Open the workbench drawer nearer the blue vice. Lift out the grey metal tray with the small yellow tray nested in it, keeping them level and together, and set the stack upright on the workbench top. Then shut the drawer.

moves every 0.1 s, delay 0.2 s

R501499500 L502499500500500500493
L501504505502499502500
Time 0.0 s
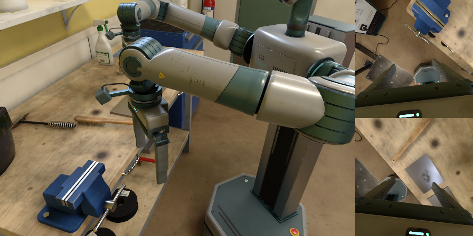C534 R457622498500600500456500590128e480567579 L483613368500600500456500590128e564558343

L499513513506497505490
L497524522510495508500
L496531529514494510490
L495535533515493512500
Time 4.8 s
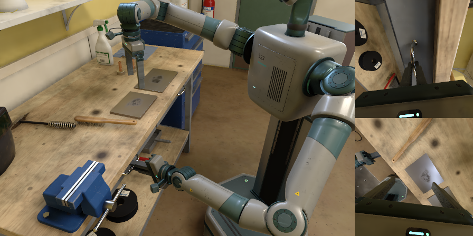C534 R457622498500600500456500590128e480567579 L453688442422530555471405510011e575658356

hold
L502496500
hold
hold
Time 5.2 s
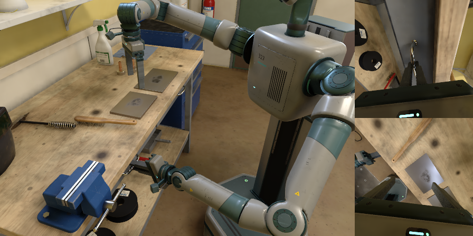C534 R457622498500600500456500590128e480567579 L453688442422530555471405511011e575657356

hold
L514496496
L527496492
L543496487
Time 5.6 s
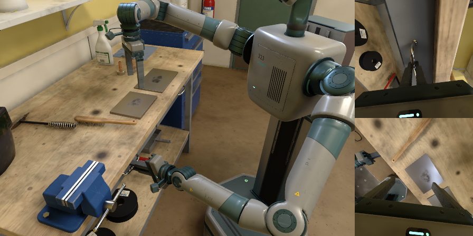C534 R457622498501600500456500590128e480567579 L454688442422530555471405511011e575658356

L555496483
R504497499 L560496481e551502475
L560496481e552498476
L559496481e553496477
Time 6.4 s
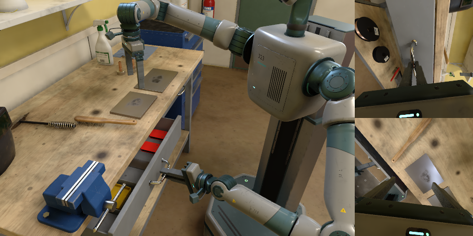C534 R457622498501600500456500590128e480567579 L490688430422531555470405511011e611660342

L561497481
L560497481
L560497481
L560497482
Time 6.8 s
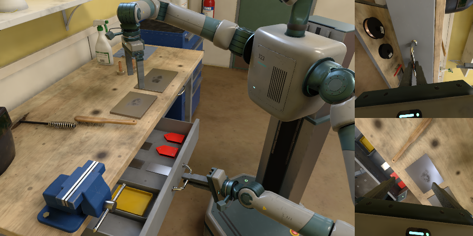C534 R457622497501600500456500590128e480567579 L509688423422530555471405511011e627656338

L560497482
L556497483
L551497485
L540497489
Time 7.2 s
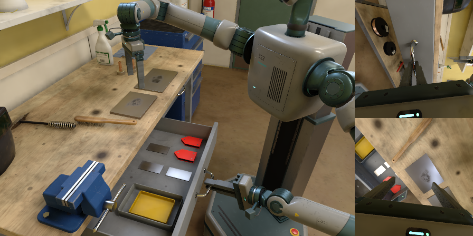C534 R457622497501600500456500590128e480567579 L530688416422530555471405511011e649647334

L530497492
L518497496
hold
hold
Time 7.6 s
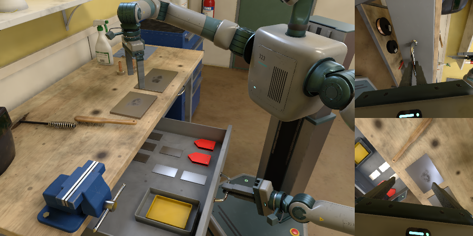C534 R457622497500600500456500590128e480567578 L543688412422530555471405511011e663637334

hold
R509506492500503500492
R517514481500506500480
R525522470500508500500
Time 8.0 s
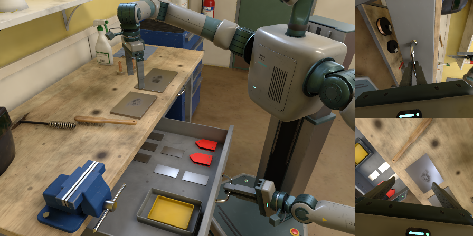C534 R457622497500600500456500590128e480567578 L544688411422530555471405511011e664636334

R529526463500510501489
R532529460500511500500e486502466
R533530459499512500487e486502463
R533530459499512500500e486504460
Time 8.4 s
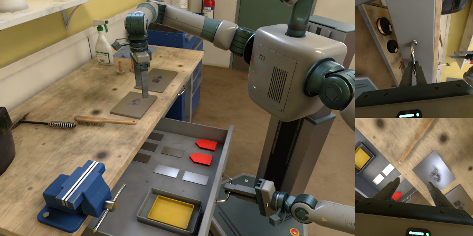C534 R466630486500600501466499594097e477568572 L544688411422530555471405511011e664636334

R533530459499512500488e486508457
R533530459499512500500e488507454
R533530459499512500489
R533530459499512500500
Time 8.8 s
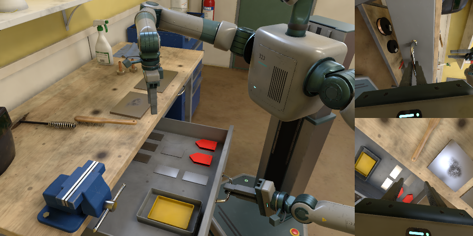C534 R477641471500600501481499598072e472569558 L544688411422530555471405511011e664636334

R533530459499512500488
R534530459499512500500
R533530459499512500489
R531529459499511500500e499515447
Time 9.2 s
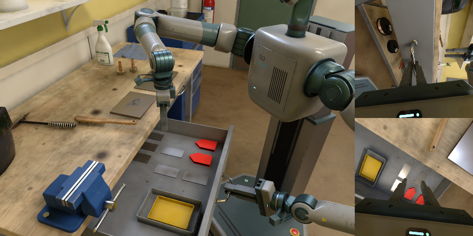C534 R488653456500600501496499600049e468573540 L544688411422530555471405511011e664636334

R529529458499511500492e502516446
R523526456499511500500e505516446
R519523455499511500495e507516449
R511519453499511500500
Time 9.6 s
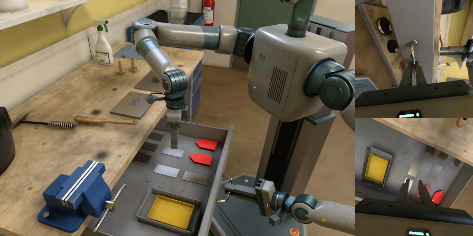C534 R499663440500600501510499599030e468578520 L544688411422530555471405511011e664636334

R506517452499510500500
R499513450499509500500
R495510451499508500500
R492506458499507501500
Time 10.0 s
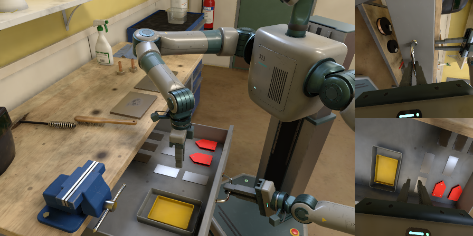C534 R503671423500600501523499597025e471583501 L544688411422530555471405511011e664636334

R492504468499505501497
R494501482498503501497
hold
hold
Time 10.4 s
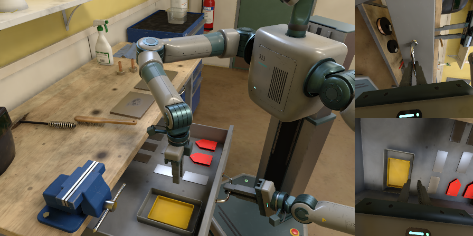C534 R500674408500600501531499595022e476588487 L544688411422530555471405511011e664636334

hold
R501499501500500500500
hold
hold
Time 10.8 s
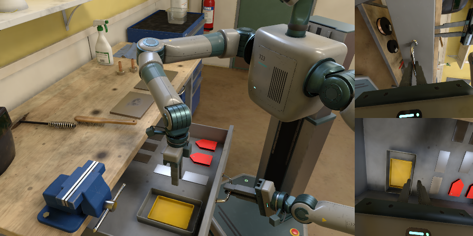C534 R500674407500600500532500595022e476588487 L544688411422530555471405511011e664636334

hold
R500498502
hold
hold
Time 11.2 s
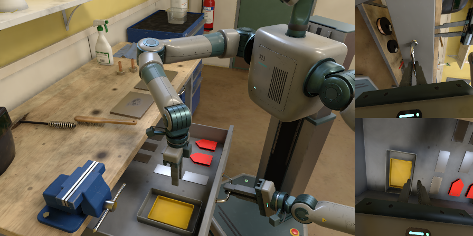C534 R500674407500600500532500595022e476588487 L544688411422530555471405511011e664636334

R501497503
hold
hold
hold
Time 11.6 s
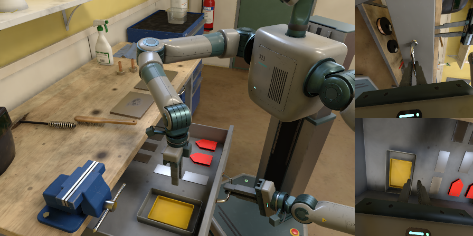C534 R500673408500600500532500595022e476587487 L544688411422530555471405511011e664636333

R500500501
R500509501
R500520500
R501529499
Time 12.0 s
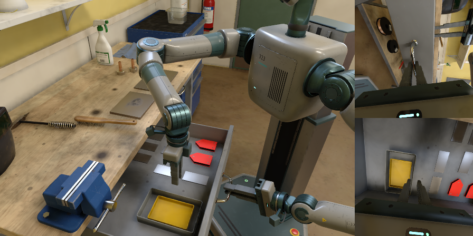C534 R499674408500600500532500595022e476587487 L544688411422530555471405511011e664636333

R500533498
R501531499
R501526500
R500522501
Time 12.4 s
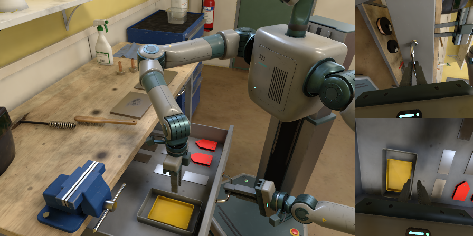C534 R499685407500600500532500595022e476595486 L544688411422530555471405511011e664636333

R501519501
R501513501
R500507501
hold
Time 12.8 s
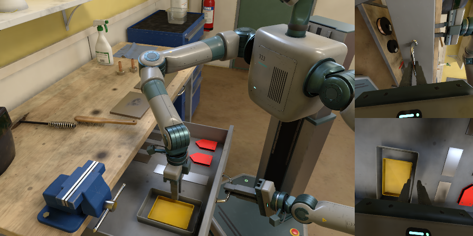C534 R499692406500600500532500595022e477599485 L544688411422530555471405511011e664636333

hold
R501499502
R501499502500501500478
hold
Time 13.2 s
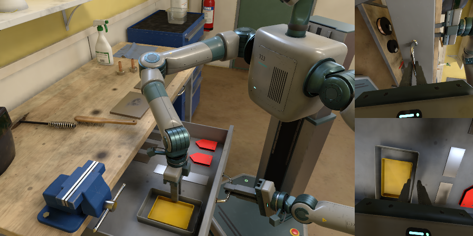C534 R499694406500600500532500595022e477601485 L544688411422530555471405511011e664636333

hold
hold
hold
hold
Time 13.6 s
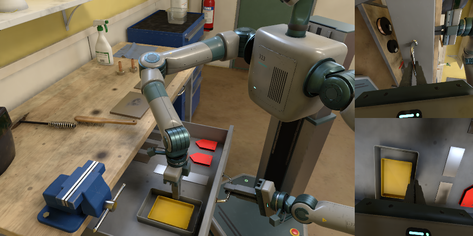C534 R499694407500600500532500595002e477601485 L544688411422530555471405511011e664636333

hold
hold
R501499501
hold
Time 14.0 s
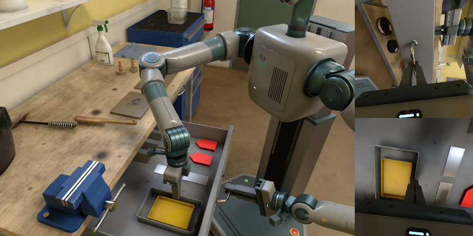C534 R499694407500600500532500595003e477601485 L544688411422530555471405511011e664636333

hold
R501487501
R501474502
R499460505
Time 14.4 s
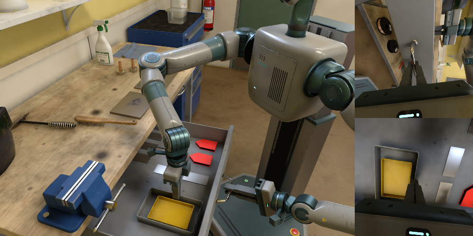C534 R499693407500600501533499595003e477600485 L544688411422530555471405511011e664636333

R498453510e493469512
R496448518e491467520
R494445524e490465526
R493443528e491465528
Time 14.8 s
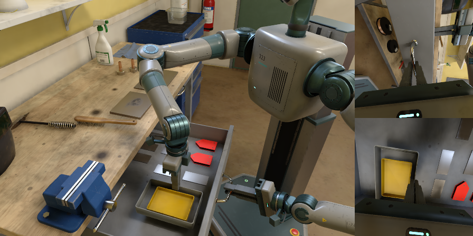C534 R499678410500600501532499595003e475590489 L544688411422530555471405511011e664635334

R492443529e492464531
R493445527e494467529
R494449526e496470527
R495458521e498476521
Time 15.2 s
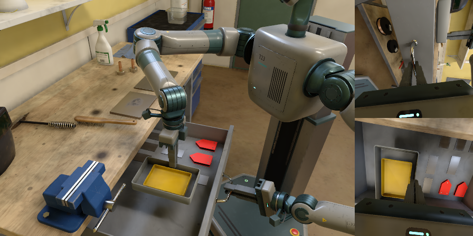C534 R496661418500600500532500595003e472581497 L544688411422530555471405511011e664636333

R496468517
R498480510
hold
hold
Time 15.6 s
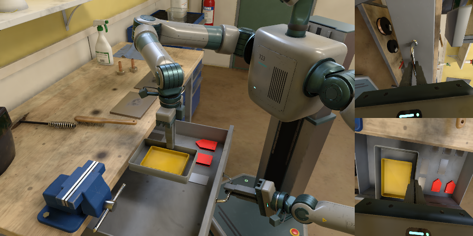C534 R494647425500600501532499595003e471570506 L544688411422530555471405511011e664636333

hold
R490498505
R478499510
R463499515498500500500
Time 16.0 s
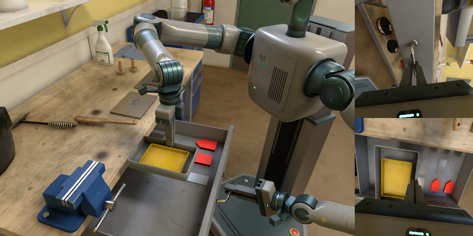C534 R493647425500600501532499595003e471570507 L544688411422530555471405511011e664636333

R454500518
R448499519
R446500520
R444500520
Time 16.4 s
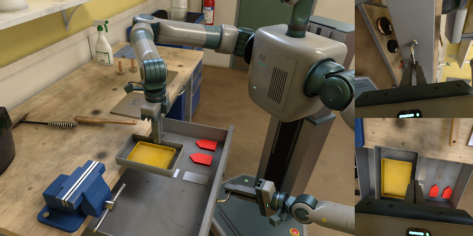C534 R481647430501600500532500595003e469572513 L544688411422530555471405511011e664635333

R444500521
R444499521499500502500e498503514
R444499521
R444499520
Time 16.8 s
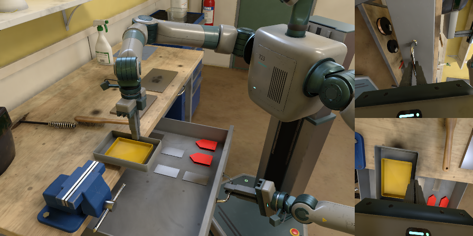C534 R460648437501600500532500595003e468575521 L544688411422530555471405511011e664635333

R445500520
R450501519
R458502516
R471505512
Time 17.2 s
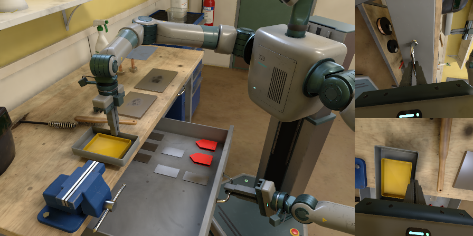C534 R438649444501600500532500595003e467577525 L544688411422530555471405511011e664635333

R482508507
R491511504
R496513502
R499511502
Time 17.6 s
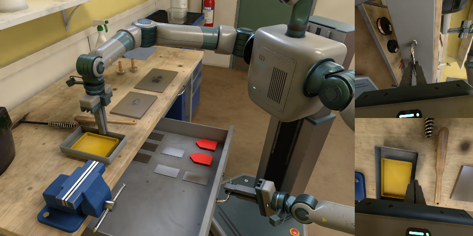C534 R430652447500600500532500595003e467579525 L544688411422530555471405511011e664635333

R500508502500500500521
hold
hold
hold
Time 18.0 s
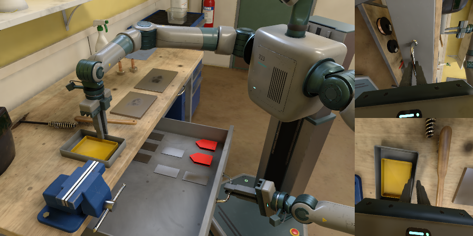C534 R429655447500600500532500595024e467582524 L544688411422530555471405511011e664635333

hold
hold
R501488501 L490497506
R501474501500500500515 L478497510
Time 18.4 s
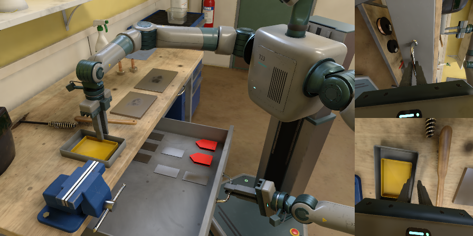C534 R429656447500600500532500595024e467582524 L544688411422530555471405511011e664635333

R500459501 L462497515
R500452503500500500536 L452497518
R500448503 L447497520
R501448502500500500540e505472493 L445497520
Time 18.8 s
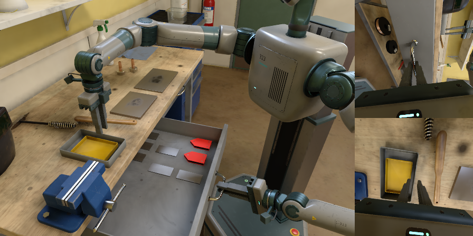C534 R429646447500600500532500595024e467578524 L536688414422530555470405511011e658640333

R501455501500500500529 L445497520
R501466501 L445497520e442523509
R501480502 L444497520e441520510
L443497520
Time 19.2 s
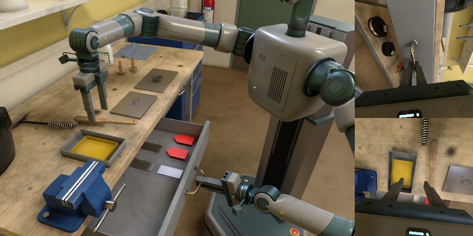C534 R429629447500600500532500595070e469569523 L516688421423531556470405511011e639651335

L443497520
L444497520
L444497520
L444497520
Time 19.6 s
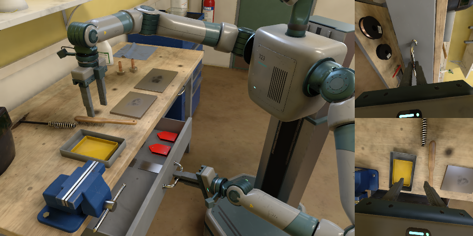C534 R429626447500600500532500595070e469566523 L495688428423530556470405511011e618657339

L444497520
L444497519
L448497518e448495520
R501499501 L453497516
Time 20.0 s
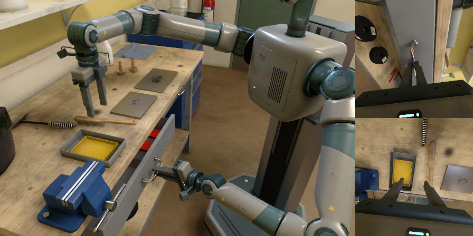C534 R429626447500600500532500595070e469566523 L475688435423530556471405511011e598660346

L462497513
L470497510
L477497508
L482497506
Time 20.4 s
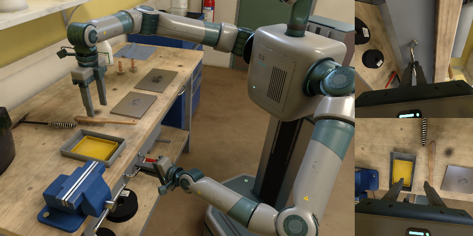C534 R429626448500600500532500595070e469566523 L459688441423530556471405510011e581658353

L490497504
L497497501
hold
hold
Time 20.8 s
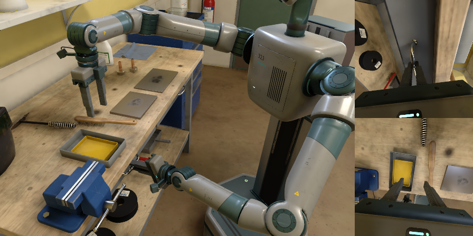C534 R429626448500600500532500595070e469566523 L453688443423530556471405511011e574657356

hold
L499496501501499501525
hold
L499499500
